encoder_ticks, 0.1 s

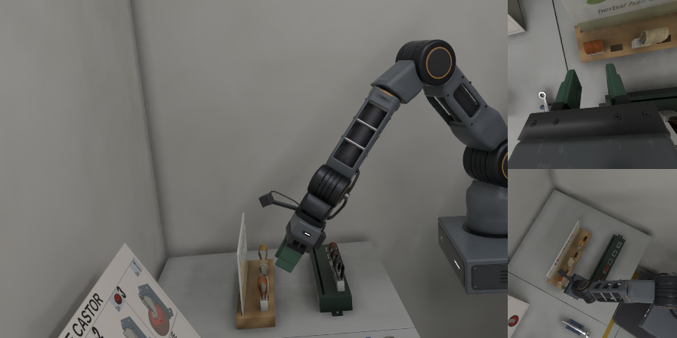R joints -28 32 107 127 -16 72, 559 216 138, 56 5 -83, 8 -100 0, 39. Torso joints 559. Camera 451 1373 602, 13 -97 -22, -99 -11 -10
1732,2407,3264,3488,1868,2865,39,559

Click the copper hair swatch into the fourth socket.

1739,2416,3257,3482,1876,2863,39,559
